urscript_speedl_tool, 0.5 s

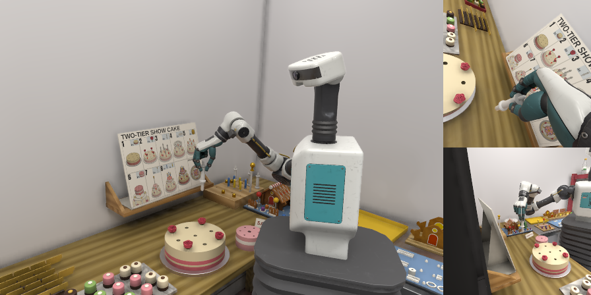R -58 410 1276, -8 100 0, -99 -8 -10, 7, tips 15 35 124, 23 57 125, 6 58 126, -10 43 56, -22 42 51. Base. Camera 691, 1 25 97, 100 -4 0

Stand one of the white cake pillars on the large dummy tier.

speedl(in_tool([0.153, -0.012, 0.036, 0.00, 0.05, -0.70]), a=5)
rq_move(255)
set_thumb([0.000, 0.000, 0.000])
set_index([0.000, 0.000, 0.000])
set_middle([0.000, 0.000, 0.000])
set_ring([0.000, 0.000, 0.000])
set_little([0.000, 0.000, 0.000])
set_base([0.000, 0.000, 0.000])
